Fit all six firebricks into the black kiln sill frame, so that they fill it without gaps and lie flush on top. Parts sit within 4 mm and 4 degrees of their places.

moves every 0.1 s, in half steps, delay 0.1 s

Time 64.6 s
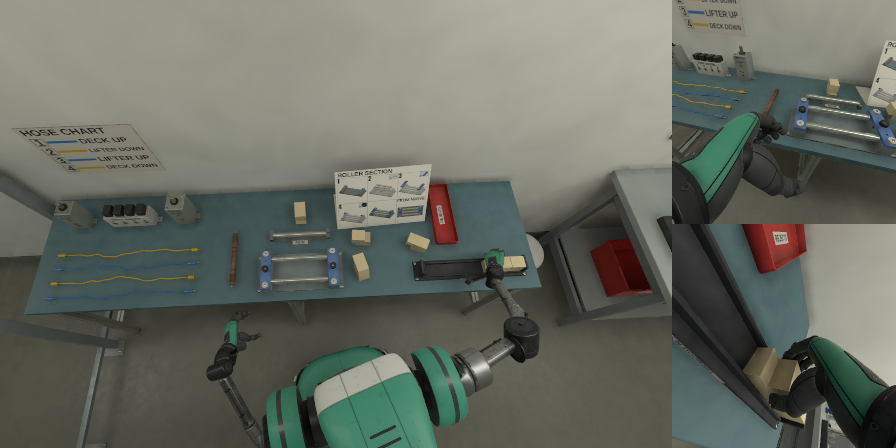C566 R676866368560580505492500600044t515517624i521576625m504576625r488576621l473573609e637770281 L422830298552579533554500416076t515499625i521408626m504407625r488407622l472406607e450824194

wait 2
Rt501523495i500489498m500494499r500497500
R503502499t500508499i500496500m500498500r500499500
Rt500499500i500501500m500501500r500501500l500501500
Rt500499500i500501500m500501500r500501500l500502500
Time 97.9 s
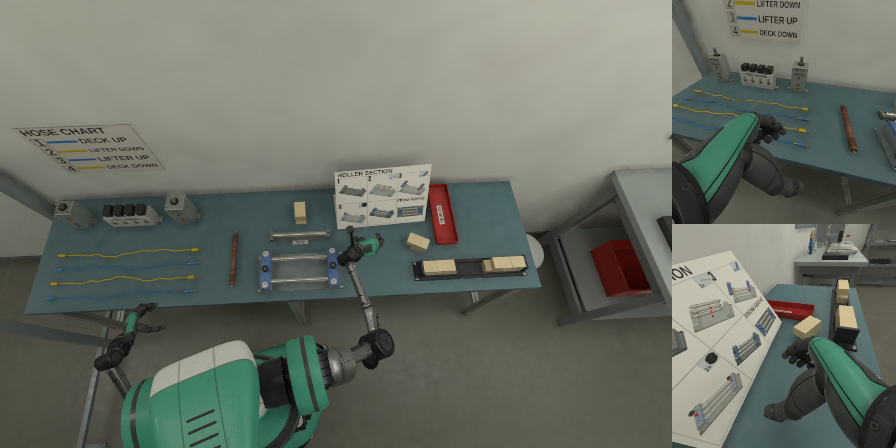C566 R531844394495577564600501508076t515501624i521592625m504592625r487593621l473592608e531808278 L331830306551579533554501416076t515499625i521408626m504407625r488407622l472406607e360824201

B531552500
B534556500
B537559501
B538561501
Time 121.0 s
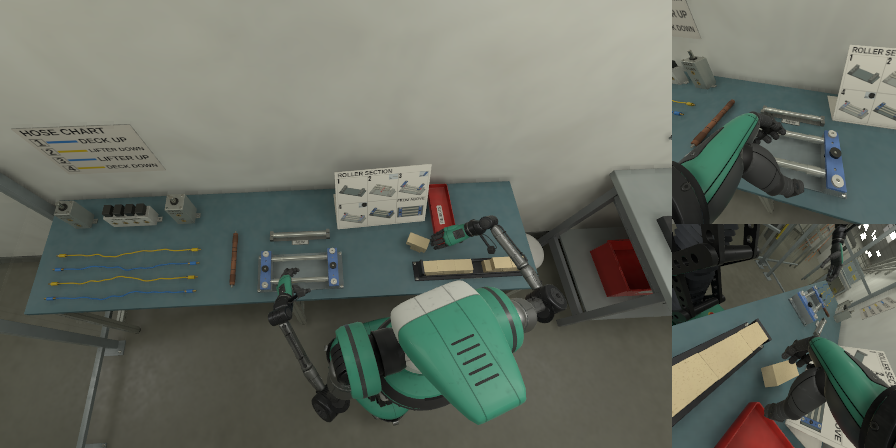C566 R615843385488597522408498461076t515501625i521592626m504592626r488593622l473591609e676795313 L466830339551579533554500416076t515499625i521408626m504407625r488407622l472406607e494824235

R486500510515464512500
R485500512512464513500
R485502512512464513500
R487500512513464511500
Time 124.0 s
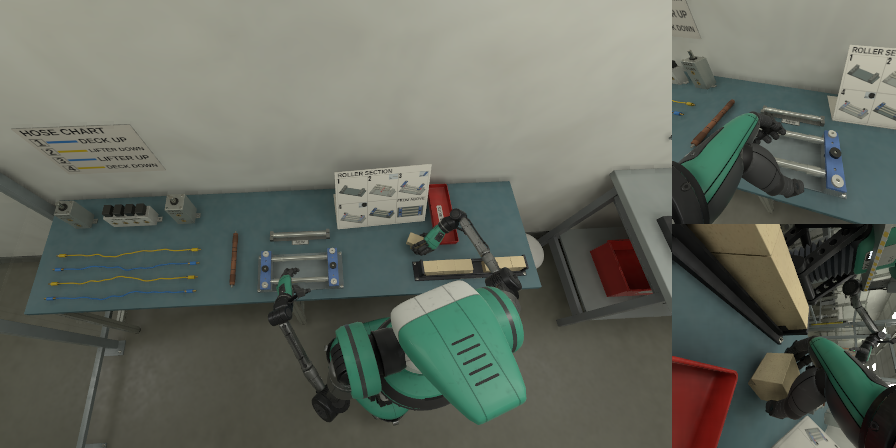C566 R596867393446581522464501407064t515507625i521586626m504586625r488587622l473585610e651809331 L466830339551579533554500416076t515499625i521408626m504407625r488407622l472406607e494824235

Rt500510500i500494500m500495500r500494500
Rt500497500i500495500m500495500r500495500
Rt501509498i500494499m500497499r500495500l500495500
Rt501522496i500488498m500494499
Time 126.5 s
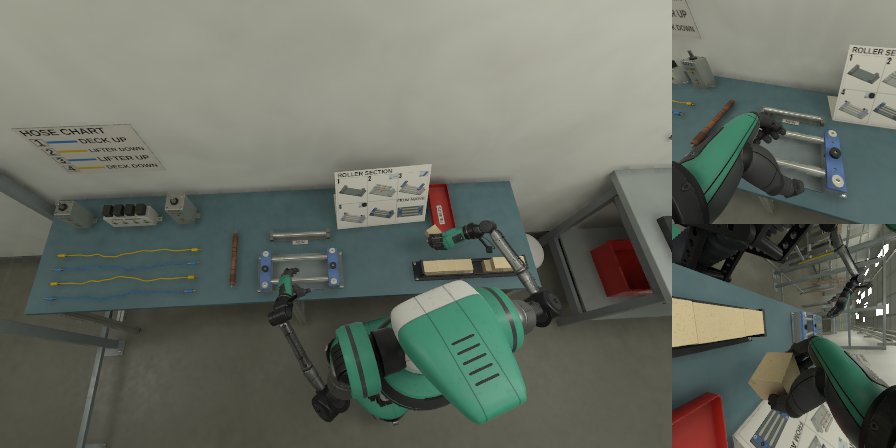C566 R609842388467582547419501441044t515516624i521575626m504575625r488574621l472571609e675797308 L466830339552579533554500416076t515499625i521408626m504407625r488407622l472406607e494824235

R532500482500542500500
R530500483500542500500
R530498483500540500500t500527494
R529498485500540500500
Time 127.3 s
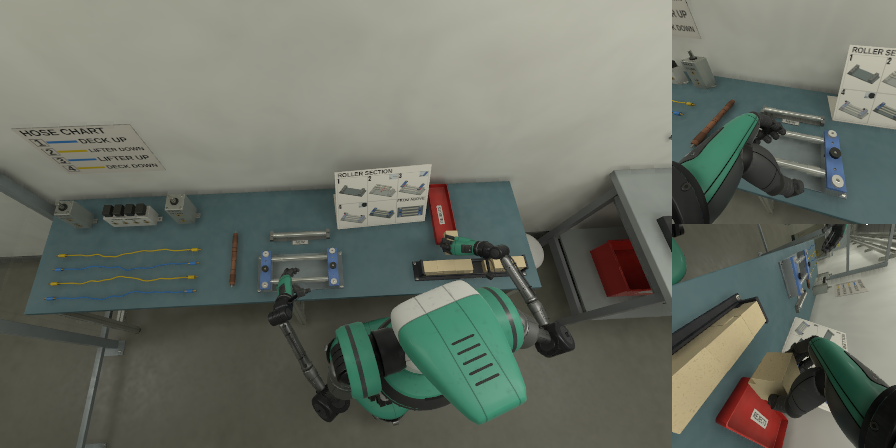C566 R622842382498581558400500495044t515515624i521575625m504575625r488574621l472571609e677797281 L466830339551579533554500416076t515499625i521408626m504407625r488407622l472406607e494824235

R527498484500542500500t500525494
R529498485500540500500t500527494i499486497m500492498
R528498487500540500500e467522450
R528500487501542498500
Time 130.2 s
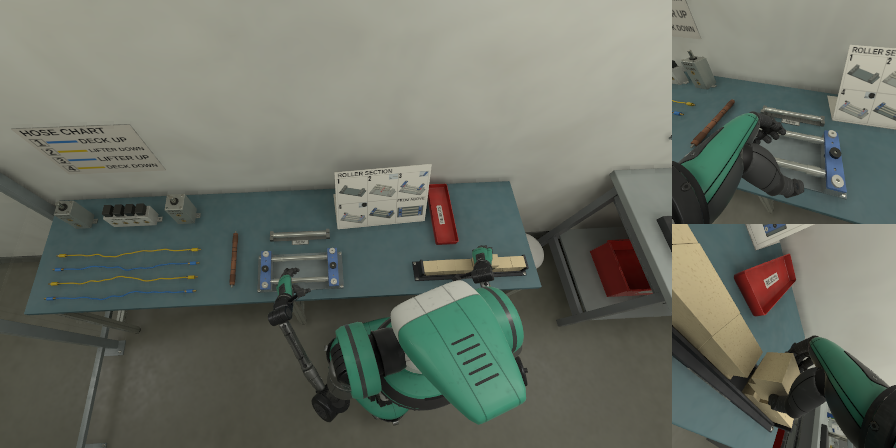C566 R657850367557582506490500600044t515515624i521575625m504575625r488574622l472571609e645816257 L466830339551579533554500416076t515499625i521408626m504407625r488407622l472406607e494824236

R508508503
R506510500499496502500
R502510501
R498510499
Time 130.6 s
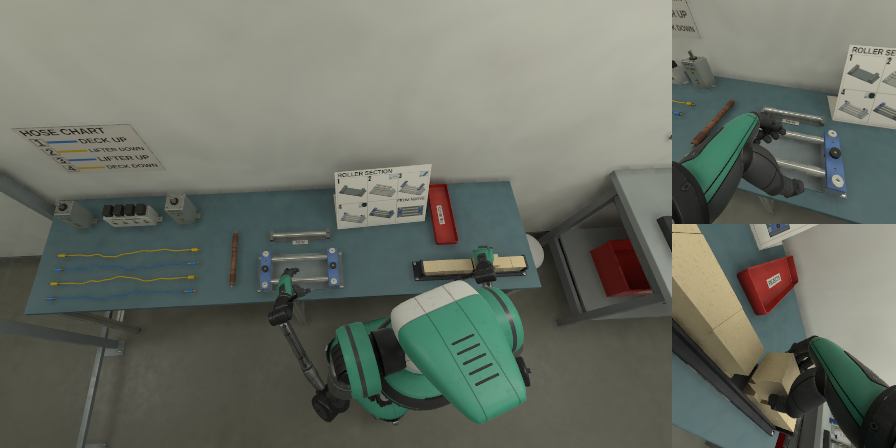C566 R658852368556583507487500599044t515515624i521575625m504575625r488574622l472571609e647815257 L466830339551579533554500416076t515499625i521408626m504407625r488407622l472406607e494824236

R494510500
R494510498
R494508500
R494508500
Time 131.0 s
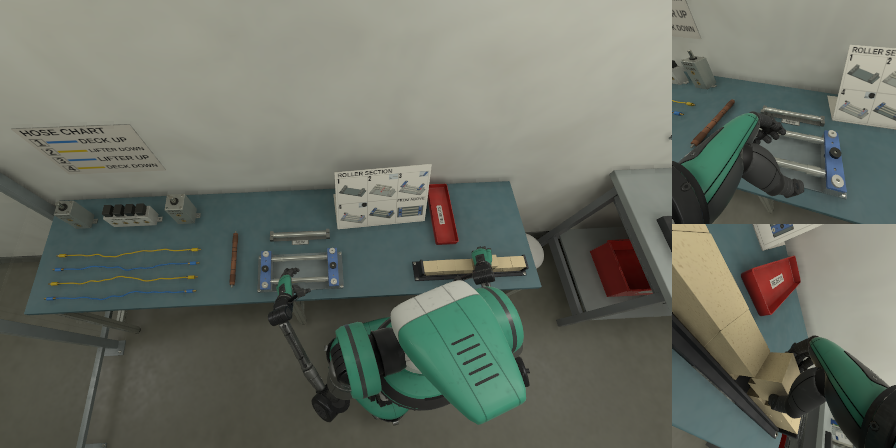C566 R657855368556583507487500599044t515515624i521575625m504575625r488574622l472571609e646815257 L466830339551579533554500416076t515499625i521408626m504407625r488407622l472406607e494824236

R496508501
R496510501
R496512499
R498512499
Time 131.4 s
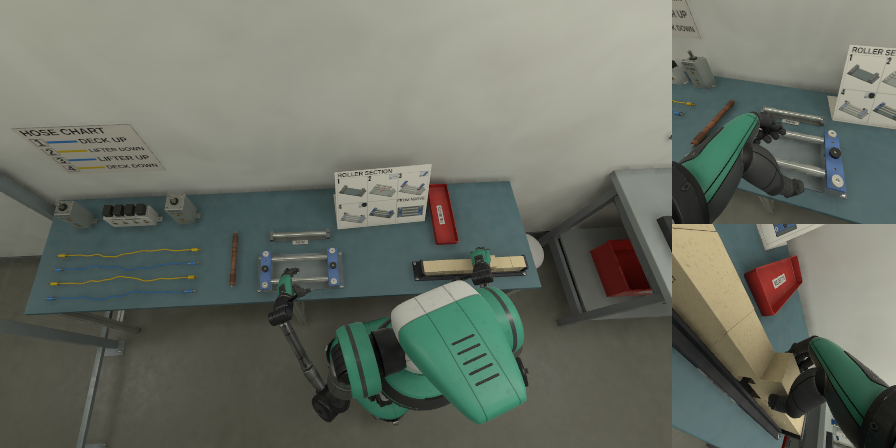C566 R657856368556582507487500599044t515515624i521575625m504575625r488574622l472571609e645816257 L466830339551579533554500416076t515499625i521408626m504407625r488407622l472406607e494824236

R498512499
R497510501
R498510499
R500510500
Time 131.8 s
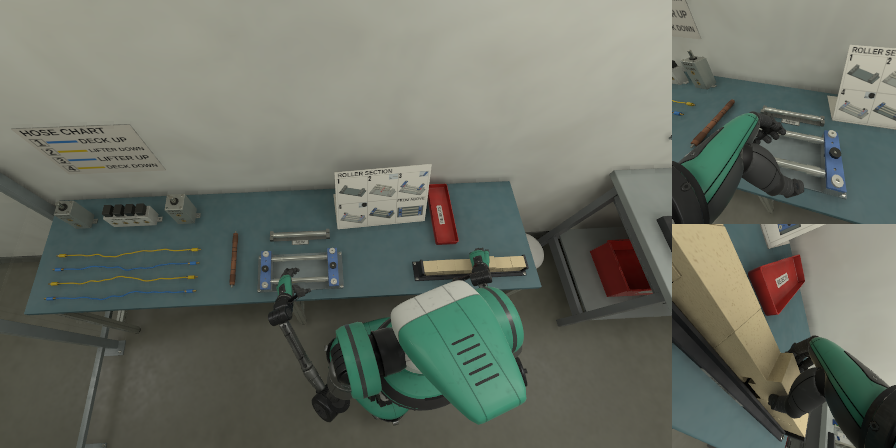C566 R657859368556582507487500599044t515515624i521575625m504575625r488574622l472571609e644816257 L466830339551579533554500416076t515499625i521408626m504407625r488407622l472406607e494824236

R500512500
R500510500
R500510500
R500510500
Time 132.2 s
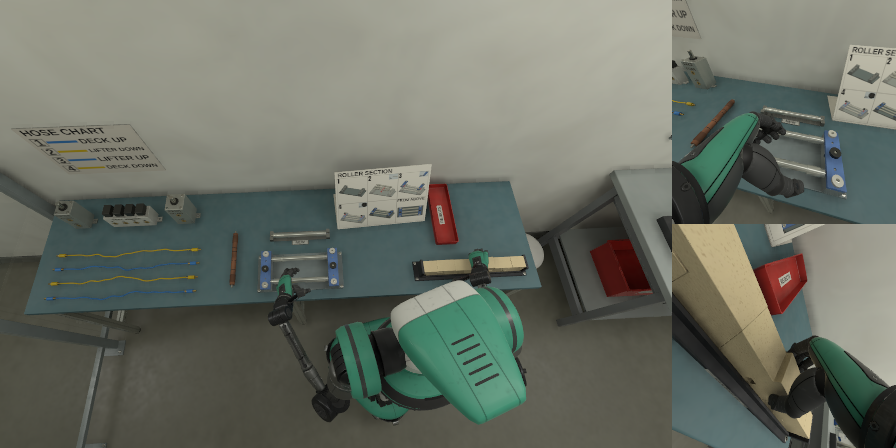C566 R657861368556583507487500599044t515515624i521575625m504575625r488574622l472571609e644816257 L466830339551579533554500416076t515499625i521408626m504407625r488407622l472406607e494824236

R498510499
R498510499
R498510499
R498508499
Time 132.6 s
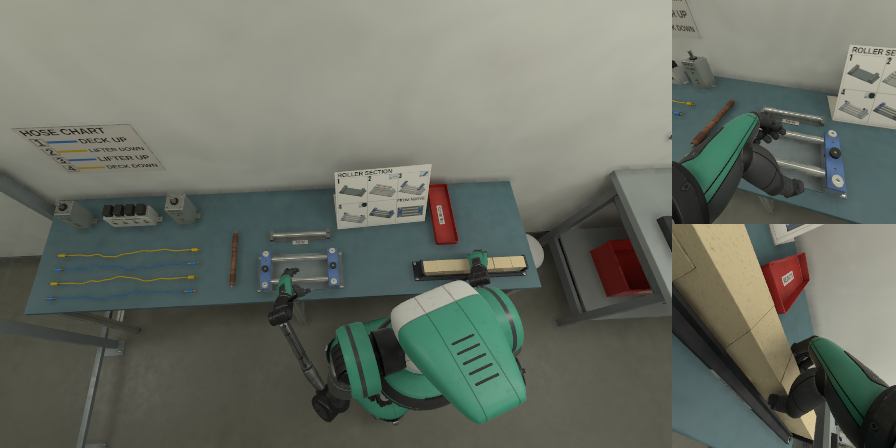C566 R657864368556583507487500599044t515515624i521575625m504575625r488574622l472571609e643817257 L466830339551579533554500416076t515499625i521408626m504407625r488407622l472406607e494824236

R498506499
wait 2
R500504500t501514498i500493499m500496499r500499500
R500502500t501500500i500500501m500500501r500500501
Rt500499500i500501500m500501500r500501500l500501500
R503502499t500499500i500502500m500502500r500502500l500502500
Rt500499500i500502500m500502500r500503499l500503500
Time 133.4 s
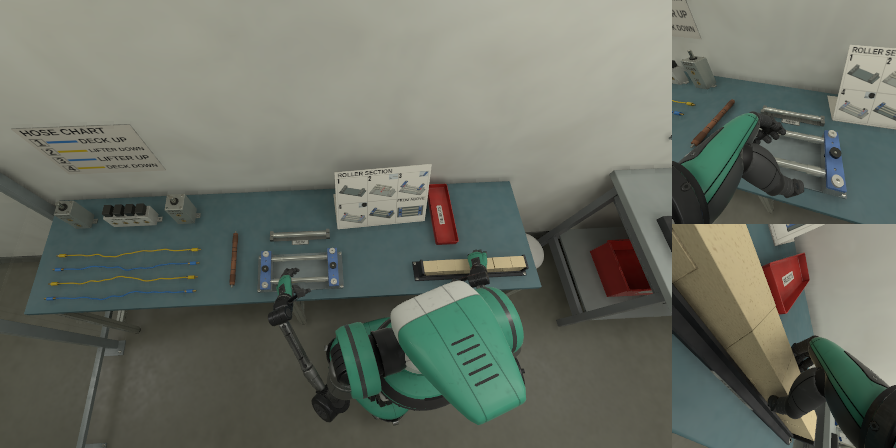C566 R657864368556583507487500599048t514513624i521576626m503576625r488575622l472571609e643817257 L466830339551579533554500416076t515499625i521408626m504407625r488407622l472406607e494824236

Rt500498500i500503500m500503500r500503500l500504500
Rt500496500i500505500m500506500r500507500l500510500
Rt500498500l501509500
Rl501507500
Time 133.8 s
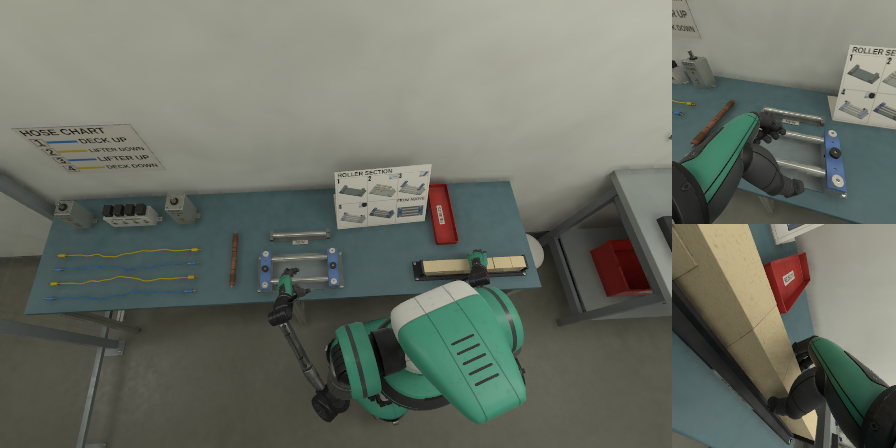C566 R657864368556583507487500599054t514511624i521580626m503579625r488579622l472577610e643817257 L466830339551579533554500416076t515499625i521408626m504407625r488407622l472406607e494824236

Rt501501500l500504500
Rm501500500
hold
Rt500501500
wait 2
R500478500t500494500i500506500m500506500r499506500l500505499
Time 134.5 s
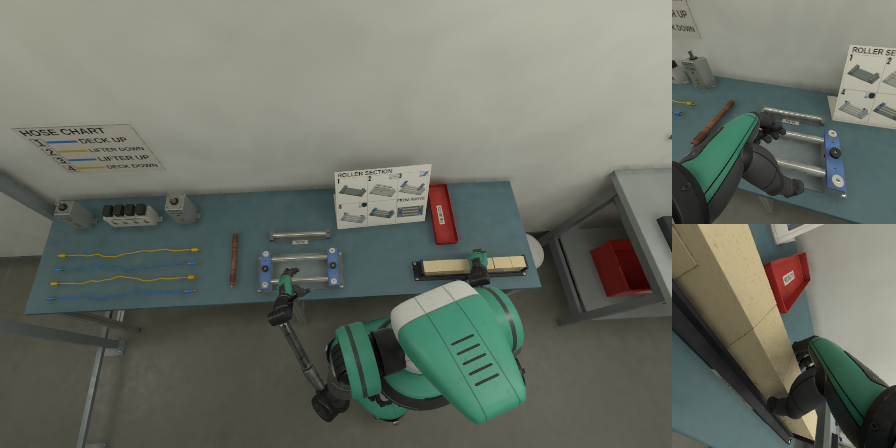C566 R657864368556583507487500599056t515511624i521582626m504582625r488583622l472585610e643817257 L466830339551579533554500416076t515499625i521408626m504407625r488407622l472406607e494824236

R500454500t500490500i500510500m500510500r499510500l500509498
R501426503503500499500l500507498
R509412503
R531412509l500501500
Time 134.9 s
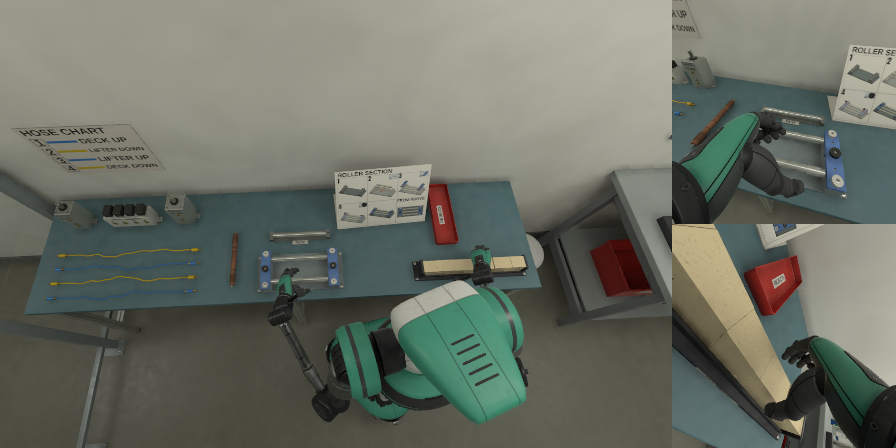C566 R657854368556582508487499599074t515502624i521592626m504592625r487592622l472593608e645816257 L466830339551579533554500416076t515499625i521408626m504407625r488407622l472406607e494824236

R557424514
R580442520
R591454524
R595460526500502500500
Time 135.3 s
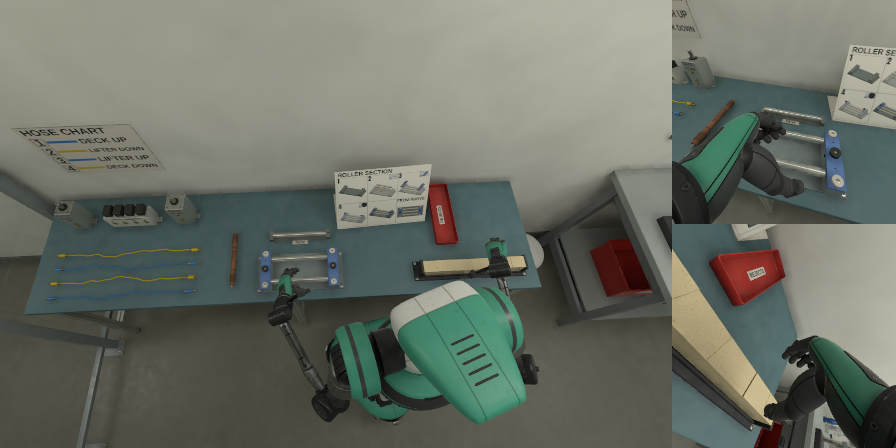C566 R669840371556582508487499599076t515501624i521592626m504592625r487593622l472594607e653813260 L466830339551579533554500416076t515499625i521408626m504407625r488407622l472406607e494824236

R587462523
R557474514
R525488507500500500500
hold
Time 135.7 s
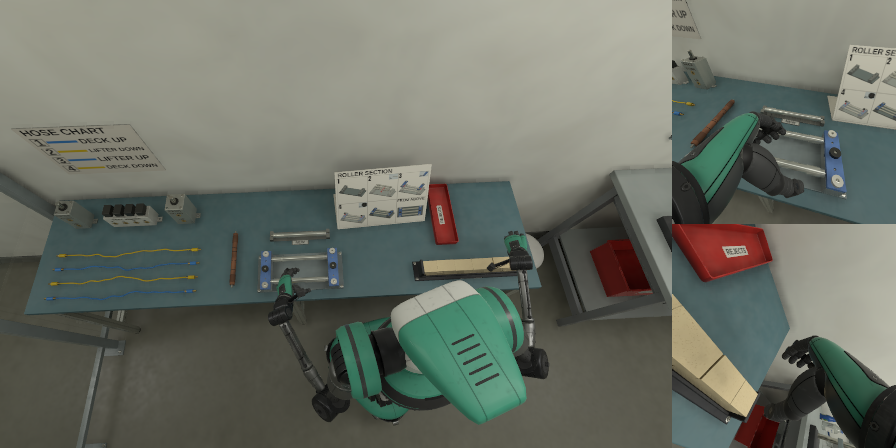C566 R684833375556582508487500599076t515501624i521592626m504592625r487593622l472594607e661810265 L466830339551579533554500416076t515499625i521408626m504407625r488407622l472406607e494824236

hold
hold
hold
hold
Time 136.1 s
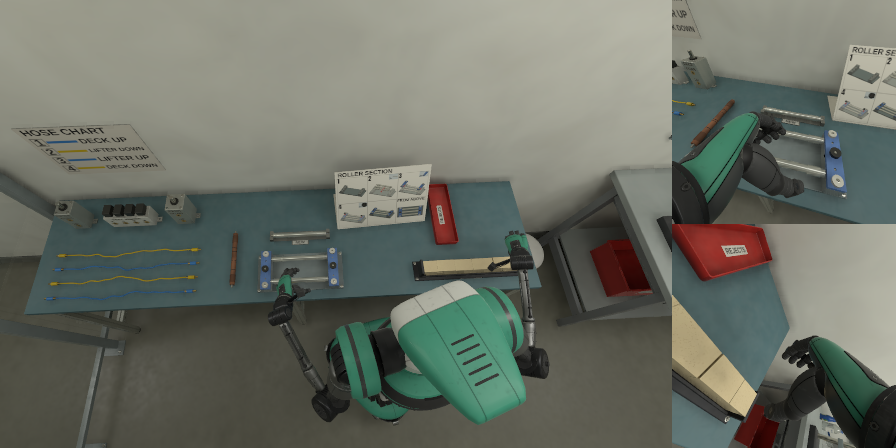C566 R684833375556582508487500599076t515501624i521592626m504592625r487593622l472594607e661810265 L466830339551579533554500416076t515499625i521408626m504407625r488407622l472406607e494824236

hold
hold
hold
hold
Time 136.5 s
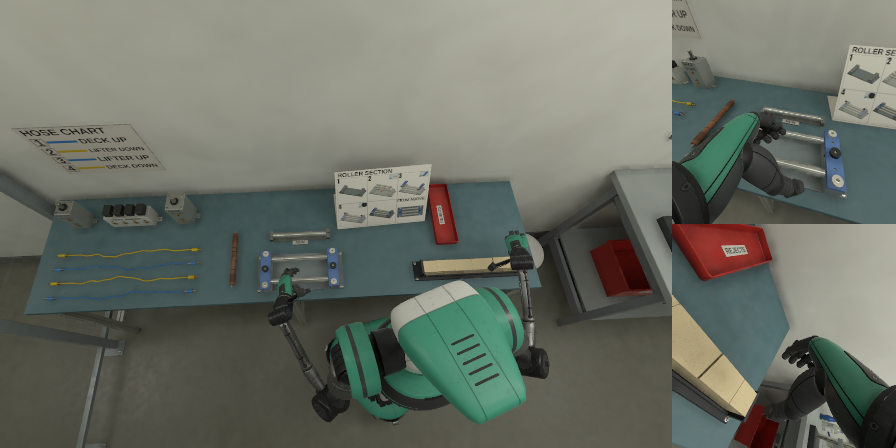C566 R684833375556582508487500599076t515501624i521592626m504592625r487593622l472594607e661810265 L466830339551579533554500416076t515499625i521408626m504407625r488407622l472406607e494824236

hold
hold
hold
hold
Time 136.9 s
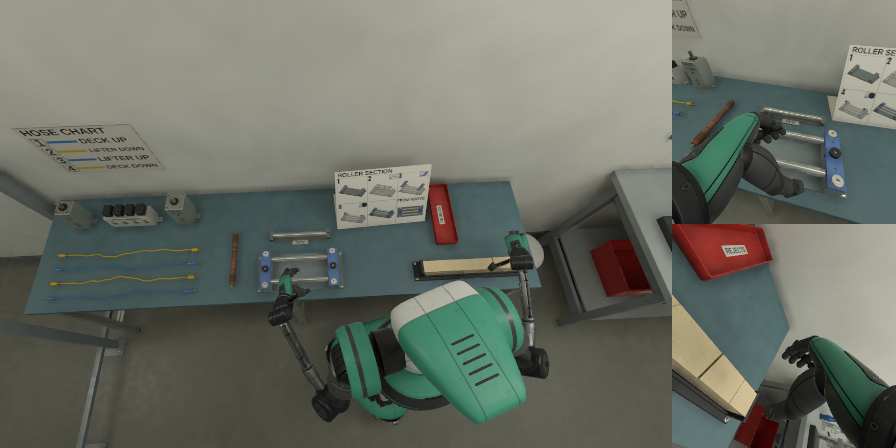C566 R684833375556582508487500599076t515501624i521592626m504592625r487593622l472594607e661810265 L466830339551579533554500416076t515499625i521408626m504407625r488407622l472406607e494824236

done
